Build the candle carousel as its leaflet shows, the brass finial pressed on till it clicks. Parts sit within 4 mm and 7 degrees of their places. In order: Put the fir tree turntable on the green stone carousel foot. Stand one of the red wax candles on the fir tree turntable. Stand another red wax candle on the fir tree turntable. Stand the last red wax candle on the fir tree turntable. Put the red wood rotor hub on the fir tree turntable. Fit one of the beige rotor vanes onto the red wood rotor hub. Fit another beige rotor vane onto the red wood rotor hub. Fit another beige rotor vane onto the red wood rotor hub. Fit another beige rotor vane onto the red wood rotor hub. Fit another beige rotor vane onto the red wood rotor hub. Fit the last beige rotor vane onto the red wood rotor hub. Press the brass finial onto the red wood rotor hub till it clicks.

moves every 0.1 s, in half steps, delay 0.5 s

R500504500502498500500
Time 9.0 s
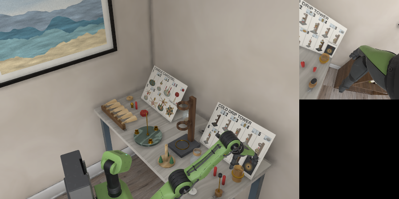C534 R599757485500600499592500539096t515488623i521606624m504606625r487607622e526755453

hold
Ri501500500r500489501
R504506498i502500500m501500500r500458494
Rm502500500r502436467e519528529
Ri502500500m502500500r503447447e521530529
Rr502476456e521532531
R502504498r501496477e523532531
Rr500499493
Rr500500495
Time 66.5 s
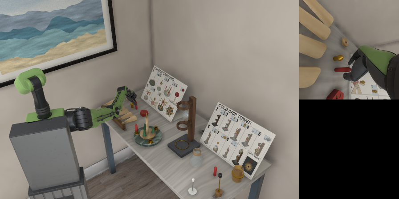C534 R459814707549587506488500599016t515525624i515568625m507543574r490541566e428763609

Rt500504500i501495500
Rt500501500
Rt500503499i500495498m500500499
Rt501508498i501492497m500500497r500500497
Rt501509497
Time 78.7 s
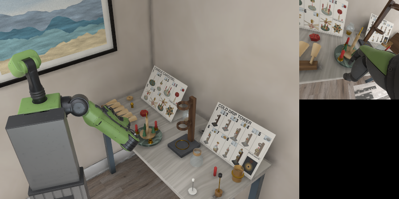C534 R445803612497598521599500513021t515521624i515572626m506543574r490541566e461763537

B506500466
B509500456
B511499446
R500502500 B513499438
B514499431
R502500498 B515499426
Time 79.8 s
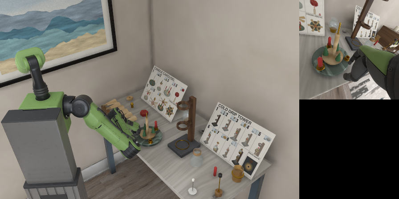C534 R467803596503598521599500486021t515521624i515572626m506543574r490541566e463763517

B515499427
B514499433
B512499442
B510499450
B508499460
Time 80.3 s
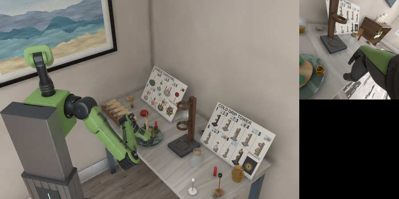C534 R487803571509598519591500458021t515521624i515572626m506543574r490541566e460763497

B506500471
R500500502 B504500482
hold
R500498502
hold
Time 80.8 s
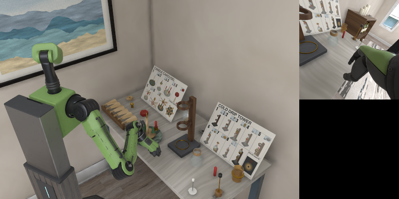C534 R496803550513598517579500439021t515521624i515572626m506543574r490541566e454763484

hold
R504498500
R520488495502502492500
R540476488503506484500
R561468487503508478500
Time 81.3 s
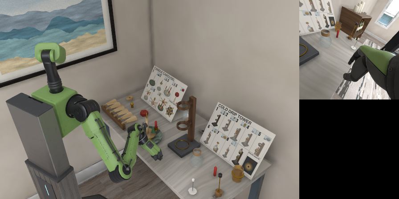C534 R498803545513598516576500435021t515521624i515572626m506543574r490541566e453764482

R580466490503508476500
R594466494503506476500
R600470493505506476500
R604476491507508478500
R606482489509510480500
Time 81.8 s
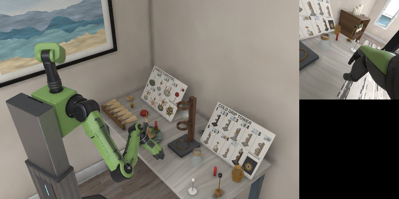C534 R504799544521596517574495433021t515521624i515572626m506543574r490541566e459758480

R607490485511512483500
R607498479511512485500
R603506469513512485500
R600514463517514487500
R596526458522514489500
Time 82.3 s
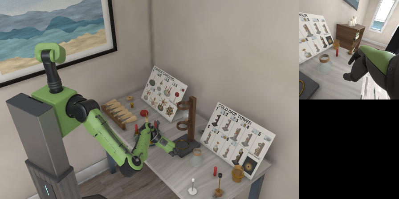C534 R530792542542589519567484428021t515521624i515572626m506543574r490541566e470749482

R588540452522512493500
R576550450522508495500
R564556455522504497500
R547552470516498499500
R531544485510492500500
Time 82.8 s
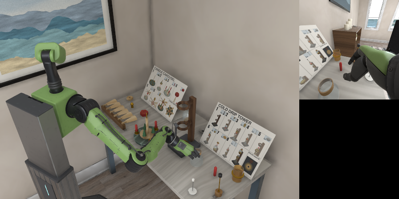C534 R558793535554580524557486419021t515521624i515572626m506543574r490541566e474748486

R516526495506492500500
hold
hold
hold
hold
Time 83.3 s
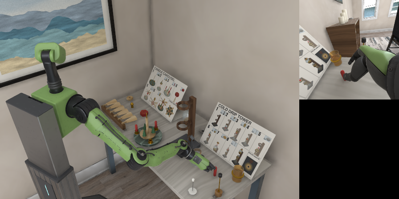C534 R576806526558574535553499416021t515521624i515572626m506543574r490541566e475752492

hold
R504512504500492500500
R510522510498484500500
R515528513498484500500
R517526515500486500500t500504500i500494500
R515520513500488500500t500505500
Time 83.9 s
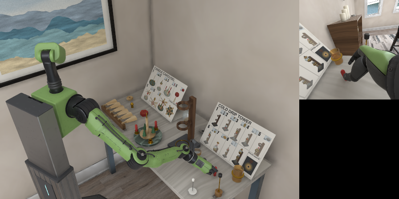C534 R577808526557573538556500417021t515521624i515572626m506543574r490541566e475752493

R510516510500492500500i500493499
R506508504500496500500t500504500i500493499
Rt500504500i500494500
hold
Rt500504500i501496500
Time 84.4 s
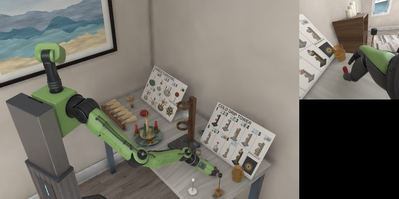C534 R580814529551573544565500424019t515523624i515570626m506543574r490541566e475755499

Rt500504500i501494500
Rt500504500i501494500
Rt500501499i500498499
Rt500506498i500495497m500500499r500500499
Rt501509497i501493496m500500497r500500497
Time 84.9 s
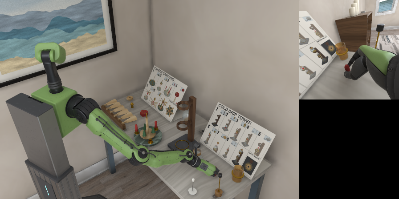C534 R581816530550573546567500426008t515529624i515562626m506543574r490541566e476755501

R500500502i501493498
R500496502m500500497r500500497
R500480502500506500500m500500497r500500497
R498462500500514500500m500500497
R494450500500520500500i501492497m500500497r500500497
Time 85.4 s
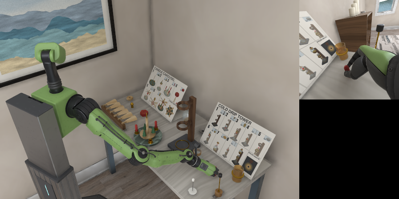C534 R581816529550573546567500426005t515531624i516559625m506543574r490541565e476755501

R486444501500524500500
R468434501498524498500m500500497r500501497
R450426502496522494500
R430424509494516492500
R417430520494508492500i501493498m500500497r500501498
